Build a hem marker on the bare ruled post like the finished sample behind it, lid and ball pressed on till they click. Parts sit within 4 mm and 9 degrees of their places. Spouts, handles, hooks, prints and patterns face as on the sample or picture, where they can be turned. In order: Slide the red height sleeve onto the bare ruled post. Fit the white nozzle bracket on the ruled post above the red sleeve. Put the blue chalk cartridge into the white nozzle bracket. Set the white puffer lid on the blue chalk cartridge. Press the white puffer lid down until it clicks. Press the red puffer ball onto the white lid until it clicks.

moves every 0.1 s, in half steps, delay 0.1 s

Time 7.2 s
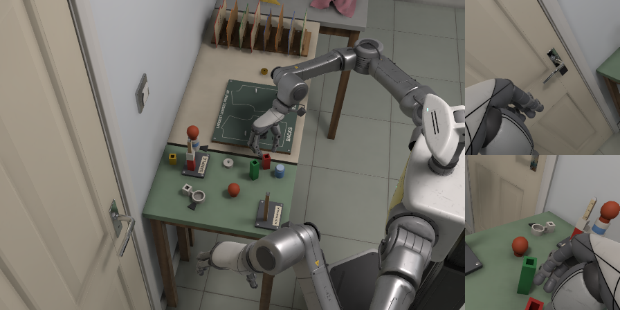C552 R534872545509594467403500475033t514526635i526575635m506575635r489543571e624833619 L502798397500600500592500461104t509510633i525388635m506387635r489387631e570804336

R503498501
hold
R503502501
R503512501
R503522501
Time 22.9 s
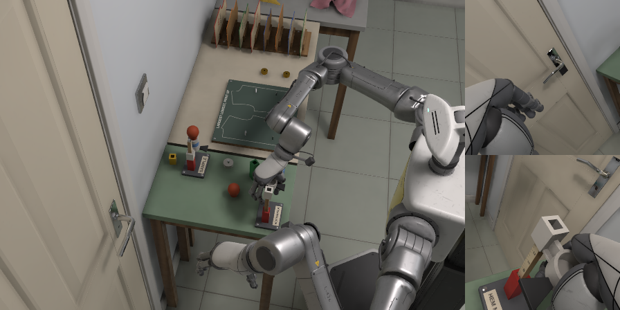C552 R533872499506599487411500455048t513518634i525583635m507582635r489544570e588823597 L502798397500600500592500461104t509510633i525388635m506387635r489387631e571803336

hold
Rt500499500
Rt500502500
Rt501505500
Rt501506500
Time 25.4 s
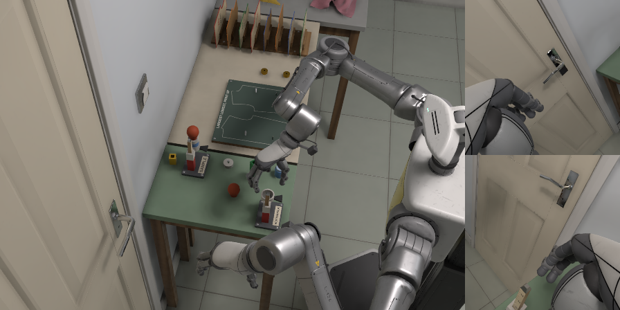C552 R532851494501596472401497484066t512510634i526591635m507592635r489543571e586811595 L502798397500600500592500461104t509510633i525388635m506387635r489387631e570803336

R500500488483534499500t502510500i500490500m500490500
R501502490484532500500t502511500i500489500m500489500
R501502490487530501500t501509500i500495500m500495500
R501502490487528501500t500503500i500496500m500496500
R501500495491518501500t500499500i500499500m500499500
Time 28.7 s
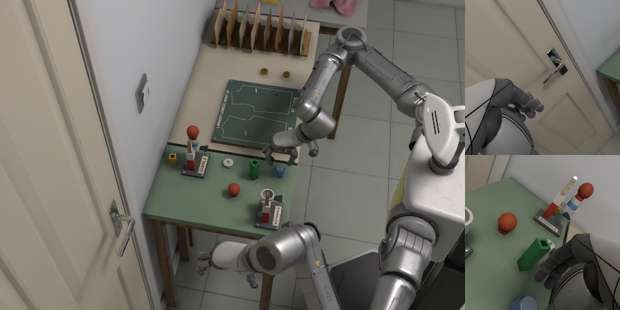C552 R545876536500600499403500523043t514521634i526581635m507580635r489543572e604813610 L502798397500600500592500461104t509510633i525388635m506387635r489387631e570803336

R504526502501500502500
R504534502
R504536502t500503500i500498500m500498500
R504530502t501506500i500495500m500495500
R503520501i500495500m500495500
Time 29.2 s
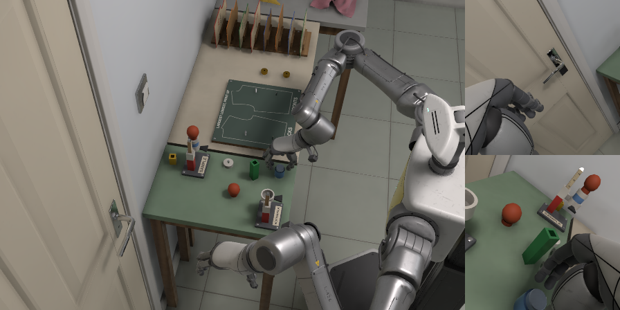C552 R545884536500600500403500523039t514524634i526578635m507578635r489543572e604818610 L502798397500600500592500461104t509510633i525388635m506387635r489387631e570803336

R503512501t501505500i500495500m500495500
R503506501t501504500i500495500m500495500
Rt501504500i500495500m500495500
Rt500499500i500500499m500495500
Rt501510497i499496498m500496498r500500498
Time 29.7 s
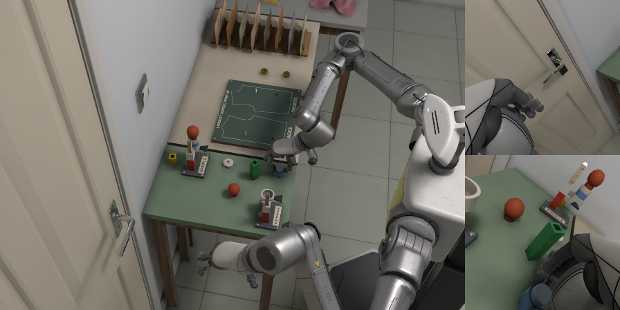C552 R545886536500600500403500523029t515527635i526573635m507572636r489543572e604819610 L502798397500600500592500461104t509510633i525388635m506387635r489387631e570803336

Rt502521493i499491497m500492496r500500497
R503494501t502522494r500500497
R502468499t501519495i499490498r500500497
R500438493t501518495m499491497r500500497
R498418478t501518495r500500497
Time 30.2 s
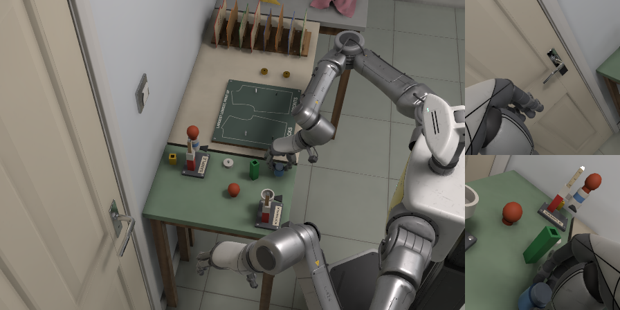C552 R545880535500600500403500523026t515530634i526573635m507572635r489544567e603815610 L502798397500600500592500461104t509510633i525388635m506387635r489387631e570803336

R492410460t501518495r500500497
R487416443t502521493i498488497m500490496r500501497
R481426430t502524493i498487497m500489496r500501497
R474442418t502526491i498486496m500488495r500501497
R471460413t502526491
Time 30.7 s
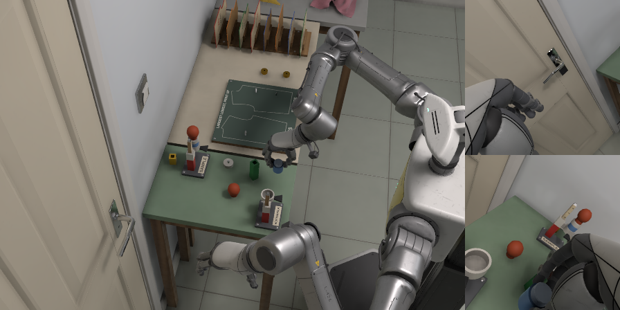C552 R540859519500600500403500523025t515530634i526572635m507571635r489545562e589804597 L502798397500600500592500461104t509510633i525388635m506387635r489387631e570803336

R467482410498500501500t502526491r500501498
R467500417t502526491
R476516444t502526491r500502499
R487524471t502526491
R497516490t502526491
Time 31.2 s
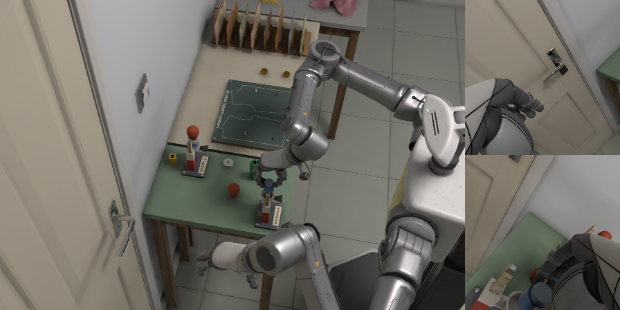C552 R533860501500600500403500523025t515530634i526572635m507571635r489547560e576804581 L502798396500600500592500461104t509510633i525388635m506387635r489387631e570803336

Rt502526491
R503500501t502526491
Rt502526491
Rt502526491
R505504504495500503500t502526491
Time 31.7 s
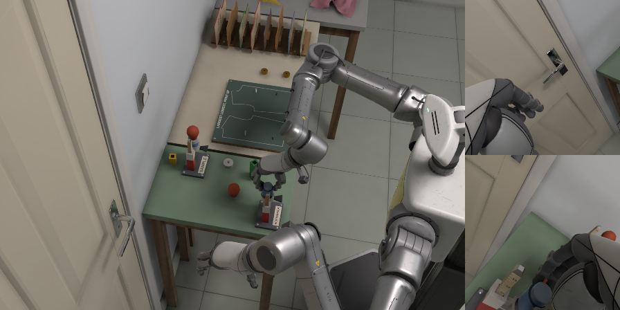C552 R532861500499600499403500523025t515530634i526572635m507571635r489547560e575805580 L502798397500600500592500461104t509510633i525388635m506387635r489387631e571803336

R508510505492500507500t502526491
R507514503t502526491
R504514500t502526491
R502512499t502526491
R503510501t502526491e499516498
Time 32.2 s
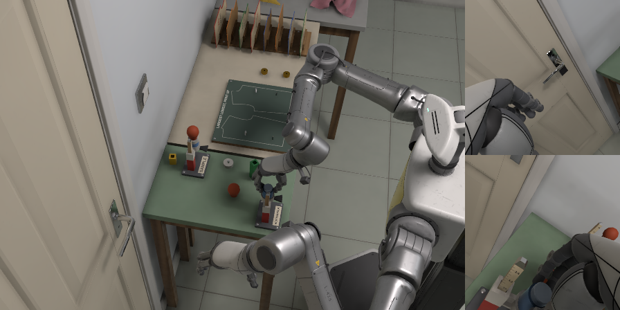C552 R533865500497600496403498523025t515530634i526572635m507571635r489547560e576808582 L502798397500600500592500461104t509510633i525388635m506387635r489387631e571803336

R505508501497500499500t502526491i497485495
R508506502496500500500t502526491
R508504502t502526491
R508506502498500501500t501520494i499489497m500491497
R505506501498500501500t500507498i500496499m500497499
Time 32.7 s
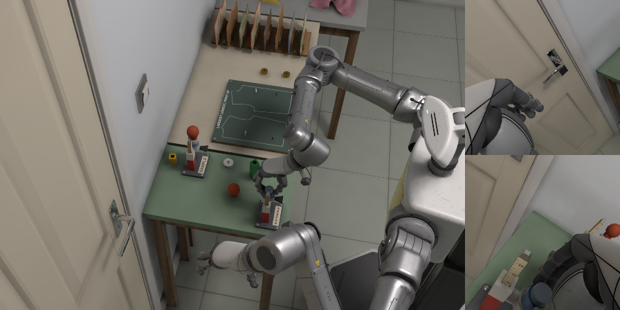C552 R534867500496600494403498523025t515530634i526572635m507571635r489547560e577811583 L502798397500600500592500461104t509510633i525388635m506387635r489387631e571803336

Rt500499500i500501500m500501500
hold
R503500501i499501500m500501500
Rt500499500
Rt500498500i500503500m500503500
Rt499494500i500506500m500506500r500499503
Rr500497506
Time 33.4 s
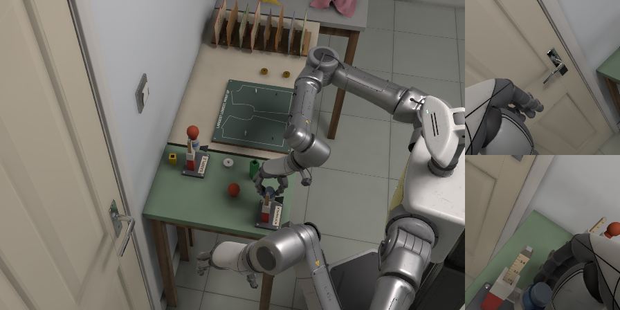C552 R534868500496600494403498523032t515527634i526576635m507575635r489547560e577811584 L502798397500600500592500461104t509510633i525388635m506387635r489387631e571803336

Rt499497500i500502500m500503500r500497507
Rt500499500m500501500r500498507
R503494501t500498500i500501500m500502500
R501488502i500501500r500500503
R500472504
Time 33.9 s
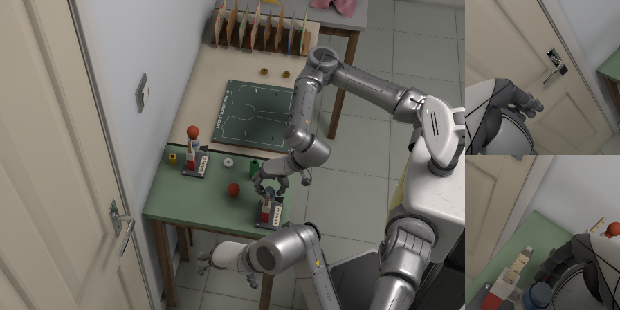C552 R534867500496600493403498523042t514522634i526580635m507580635r489543570e577811584 L502798397500600500592500461104t509510633i525388635m506387635r489387631e571803336

R500454512r500500501
R492448537500502500500
R482452562502504499500
R471466580502506499500
R461482586502508499500
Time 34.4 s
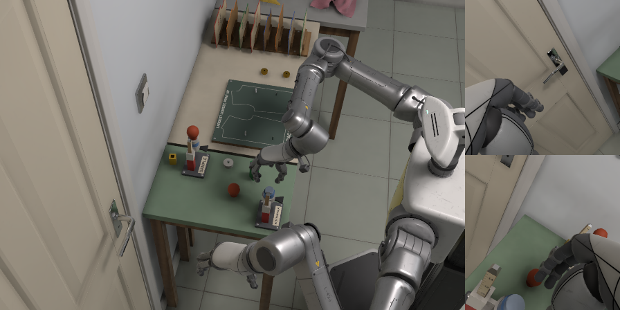C552 R531856510496600494403498525044t514521634i526581635m507581635r489543571e584804592 L502798397500600500592500461104t509510633i525388635m506387635r489387631e571803336

R454498586503510498500
R449512582503510498500
R446524577503510498500
R445534575505512497500
R442544567504510500500
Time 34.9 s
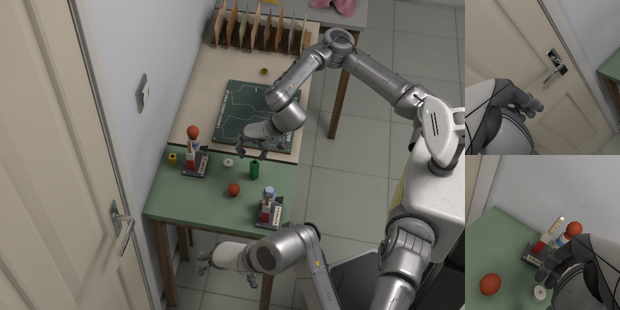C552 R517859532499600497406500533044t514521634i526581635m507581635r489543571e590806599 L502798397500600500592500461104t509510633i525388635m506387635r489387631e571803336

R444554559504508500500
R448564550503506501500
R454570539501504502500
R469564526501502502500
R487552510
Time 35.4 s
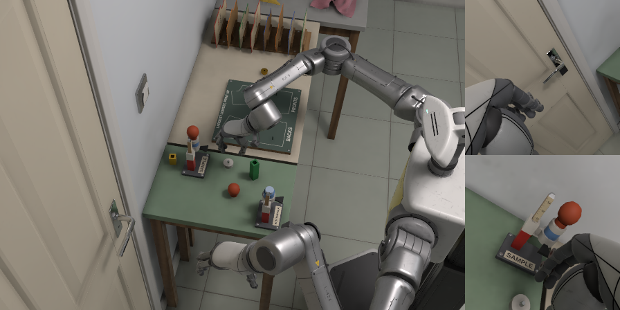C552 R502875546501600500408501539044t514521634i526581635m507581635r489543571e588816598 L502798397500600500592500461104t509510633i525388635m506387635r489387631e571804336

R497528502
hold
hold
hold
R503510501
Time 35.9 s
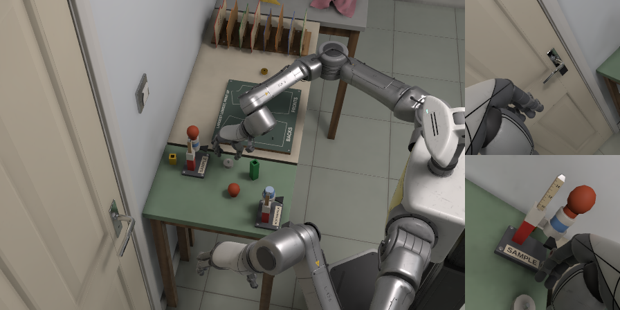C552 R501881547500600500408500539044t514521634i526581635m507581635r489543571e588818597 L502798397500600500592500461104t509510633i525388635m506387635r489387631e571804336

R502524499
R502534499e497530495
R503536501t500501500i500498500m500498500
R503530501t501505500i500495500m500495500
R503518501
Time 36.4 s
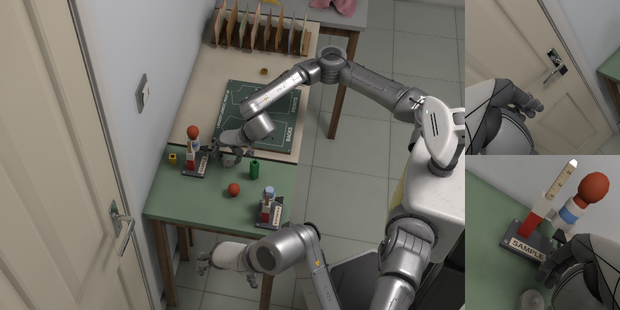C552 R501888547500600500408500539042t514521634i526580635m507580635r489543571e588823597 L502798397500600500592500461104t509510633i525388635m506387635r489387631e571803336

R503512501500502500500i500495500m500495500
R503506501t500503500i500495500m500495500
Rt500503500i500495500m500495500
Rt500499500i500495500m500499500
Rt500503499i500499499m500499499
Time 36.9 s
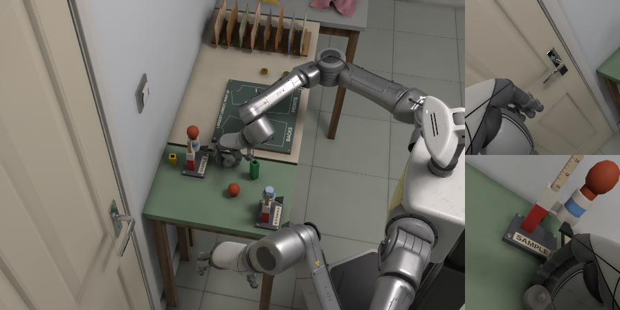C552 R501891547500600500408500540031t514525634i526572636m507573636r489543571e588824596 L502798397500600500592500461104t509510633i525388635m506387635r489387631e571803336

Rt501511498i499497499m500496498r500500498
R503494501t501515497i499496499m500494498r500500497
R503470498t501511498i499496499m500495499r500500497
R505440492t501511497i499494498m500494498r500500497
R511420475500498500500t501512497r500500497
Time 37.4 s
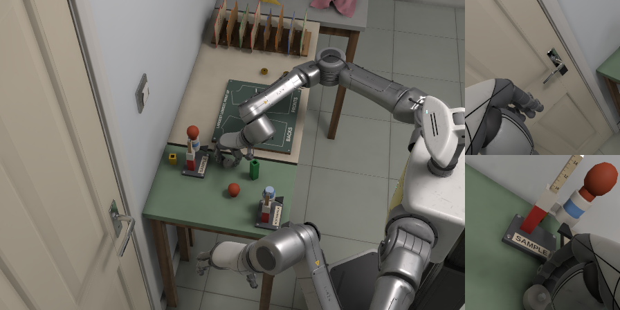C552 R501887546500600500408500540029t515527634i526572635m507573635r489543568e587821597 L502798397500600500592500461104t509510633i525388635m506387635r489387631e571803336

R517414455498496501500t501513498i499493499m499492498r500500497
R525416441498494501500t501514497i499493499r500501497
R533424434498490501500t501516496i499492498m500492497r500501497
R538434428498490501500t501518495i499491498m500491497r500501497
R544442425497490499500t501518495r500501497
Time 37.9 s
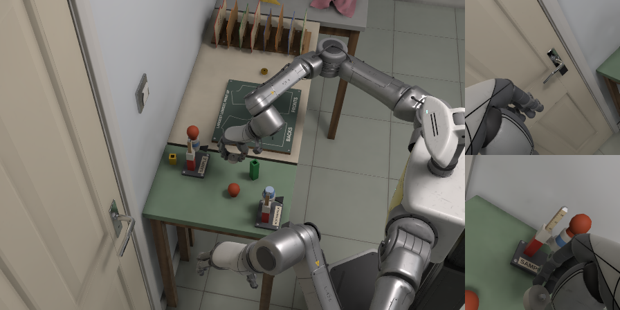C552 R507866532499600499406499535028t515527634i526571635m507572635r489544563e585809593 L502798397500600500592500461104t509510633i525388635m506387635r489387631e571803336

R550452423497488499500t501518495i499492498
R557460424497488499500t501518496r500501499
R564470424497490499500t501518496r500501499
R568482427498490501500t501518496
R569498433t501518495
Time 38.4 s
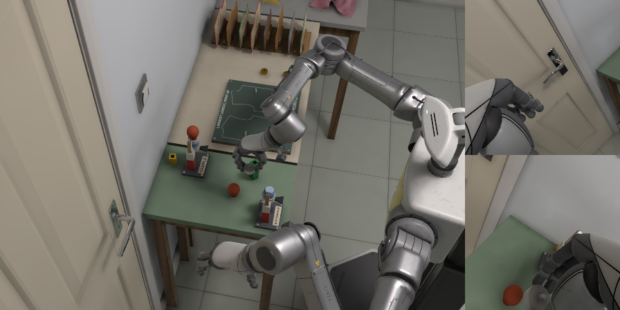C552 R522855511498600497403499525028t515527634i526571635m507572635r489546560e580803587 L502798397500600500592500461104t509510633i525388635m506387635r489387631e571803336

R565508445499498498500t501518495
R547518465t501518495
R525522483t501518495
R511516496t501518495
Rt501518495
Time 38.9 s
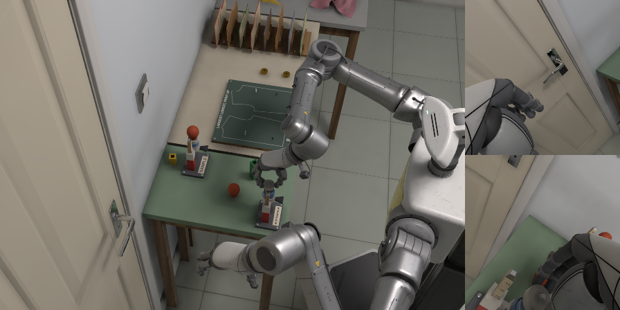C552 R533859500499600497403499523028t515527634i526571635m507572635r489546560e576803582 L502798397500600500592500461104t509510633i525388635m506387635r489387631e571803336

Rt501518495
Rt501518495
R502498499t501518495
R503504498505498497500t501518495
R503508498508498493500t501518495
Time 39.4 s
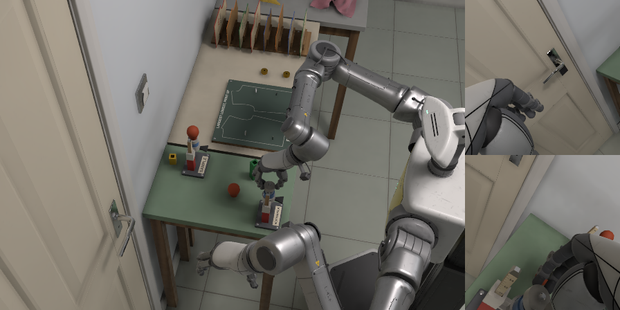C552 R533859500500600498403500523028t515527634i526571635m507572635r489546560e576803581 L502798397500600500592500461104t509510633i525388635m506387635r489387631e571803336

R502510499506500494500t501518495
R503512501t500513497i499493498m500493498
R504512502t500505499i500498499m500498499
R503510501t500499500i500501500m500501500
R503506501
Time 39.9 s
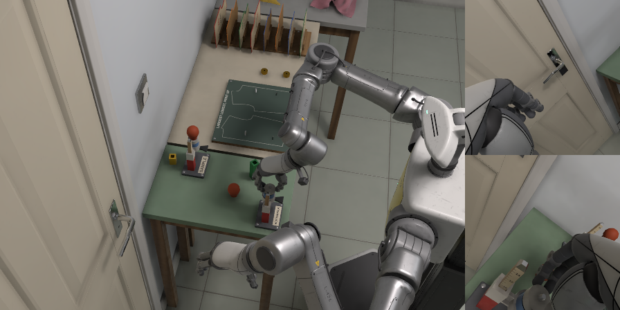C552 R534863500503600501403502523030t515526634i526572635m507573635r489546560e575805579 L502798397500600500592500461104t509510633i525388635m506387635r489387631e571803336

R503504501i500501500m500501500
Rt500499500i500501500
Ri500502500m500502500
hold
Rm500501500
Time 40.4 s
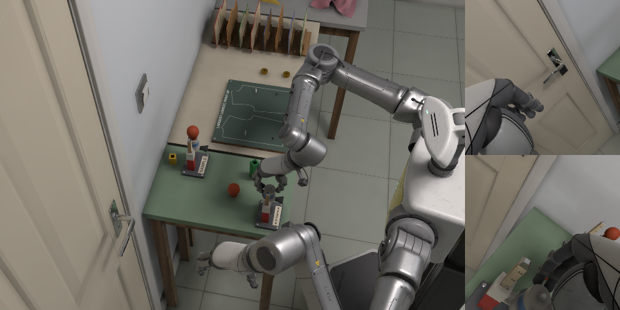C552 R534864500503600501403502523034t514525634i526575635m507576635r489546560e575805579 L502798397500600500592500461104t509510633i525388635m506387635r489387631e571803336

R503496501t500499500i500502500m500502500r500498504
R504486502496500505500i499503500m500502500r500499506
R505476504492500507500t500502500i499497500m500498500r500498511
R505478504493500504500t501506500i500493500m500493500r500499508
R504486502t502509500i500490500m500490500
Rt501505500i500494500m500494500
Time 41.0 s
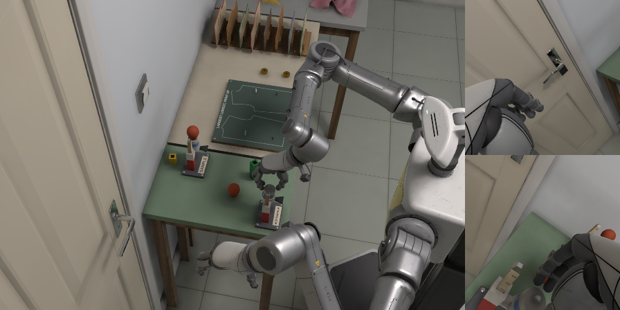C552 R534860500500600497403500523028t515528634i526571636m507572636r489544571e577804582 L502798397500600500592500461104t509510633i525388635m506387635r489387631e571803336

R500498500t501504500i500496500m500495500
R503504501t500503500
R503506501t501504500
R503510501t500507498i499496498m500496498r500500499
R503518501t500501500i500499500m500501500r500499500
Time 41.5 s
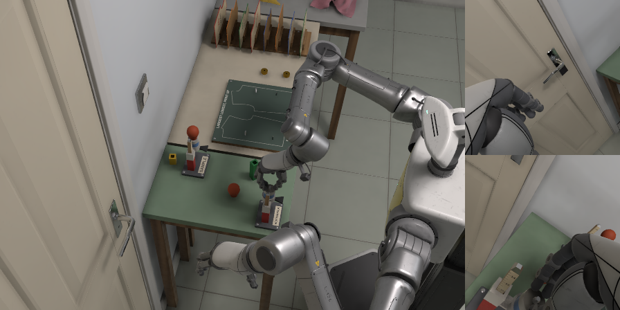C552 R534860500499600497403500523015t516535634i526566636m507565635r489544571e576804582 L502798397500600500592500461104t509510633i525388635m506387635r489387631e571803336

R504524500t500501500m500501501r500499500
R504530500t500507498i499497499m500499500
R503538498t501517495i499492497m500494498r500500497
R503542498t503526490i498488495m499490496
R502542499t503529489i498486495m499490496r500500497
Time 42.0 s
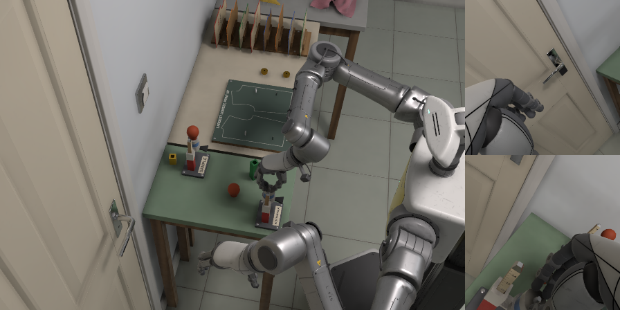C552 R534861500498600496403499523012t516535634i526567635m507561633r489543570e576805582 L503797397500600500592500461104t509510633i525388635m506387635r489387631e571803336

R502542499t503529488i497484495r500500497
Rt503529488r500500497
Rt503526490i497485496r500500497
R501540497t502521493i497487497m501503502r500501497
R502532499t501517495i498489498m501505503r500501497
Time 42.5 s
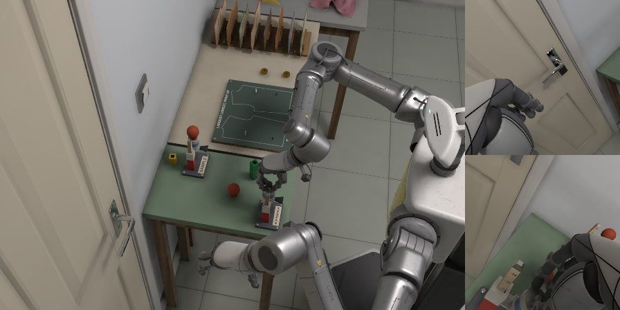C552 R534861500498600496403499523008t516536633i526568635m506553629r489543565e577805582 L503797397500600500592500461104t509510633i525388635m506387635r489387631e571803336

R502520499t501512496i498492498m501506503r500501497
R502506499t500509498i499494499m500507503
R503490501t500507498i499495499m500505502r500501499
R500470504t500502499i499500500m500508502r500500501
R494452513t498490500i500509500m500516502r500499506
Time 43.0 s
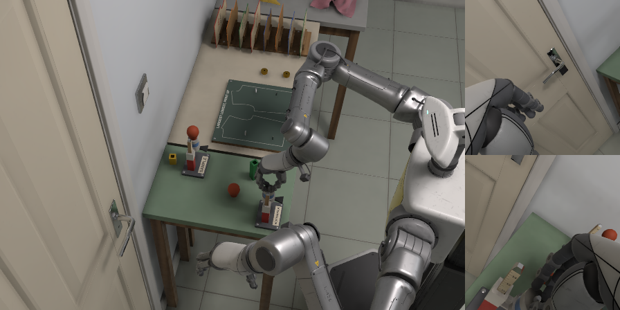C552 R533860500500600496403500523012t516537634i526568636m506562634r489545562e577803582 L502798396500600500592500461104t509510633i525388635m506387635r489387631e571803336

R469458530t497482501i500515500m500520502r500500508
R443482546503500501500t497483501i500515500m500516501r500500507
R424514553504500500500i500508500m500508500r500500504
R418542549
R420562538503500501500
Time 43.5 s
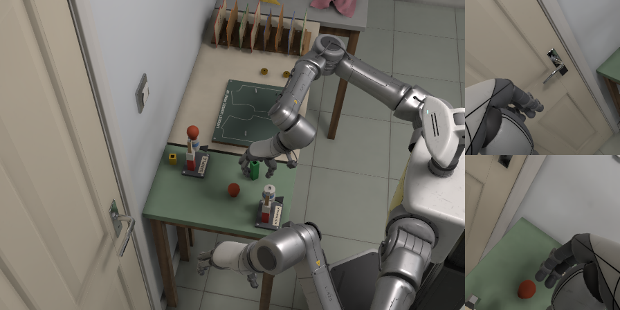C552 R520856510500600499403501523048t513519634i525583636m507583636r489544571e579803586 L502797397500600500592500461104t509510633i525388635m506387635r489387631e571803336

R430574528503500501500
R453570514
R476558507
R492532502
hold
